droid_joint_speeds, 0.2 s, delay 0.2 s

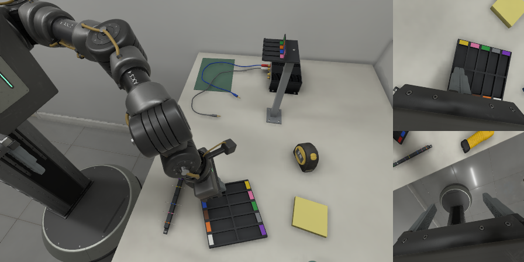R joints 148 17 -127 117 -49 41 -173, 433 -147 255, 0 0 -100, 0 -100 0, 110. L joints 92 -7 -105 41 -77 -12 169, 714 88 30, 36 21 -91, 51 -86 0, 0. Torso joints 627. Camera 775 -141 558, -28 56 -78, 92 37 -6

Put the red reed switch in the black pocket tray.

[0.00, 0.00, 0.00, 0.00, 0.00, 0.00, 0.00, 0.00, -0.02, 0.01, 0.00, 0.01, 0.01, -0.01, 0.00, 1.00, 0.000]
